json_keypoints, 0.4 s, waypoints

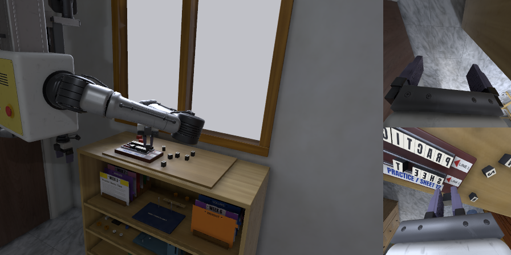R 405 -186 893, 1 0 -100, 66 -75 1, 19. L 278 352 694, 0 0 -100, 0 -100 0, 94. Base. Camera -394 -975 1326, 79 54 -29, 58 -81 6
{"right": {"points": [404.6, -185.9, 1013.5, 392.4, -171.8, 893.3, 418.0, -201.1, 893.6]}, "left": {"points": [277.6, 352.2, 814.0, 277.6, 295.4, 693.9, 277.5, 409.4, 694.1]}, "base": [0.0, 0.0, 0.000]}

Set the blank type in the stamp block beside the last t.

{"right": {"points": [398.1, -76.3, 1022.4, 388.2, -75.5, 902.4, 408.1, -76.7, 902.4]}, "left": {"points": [277.7, 352.6, 814.3, 277.8, 295.6, 694.3, 277.7, 409.6, 694.3]}, "base": [-0.1, 0.2, 0.001]}
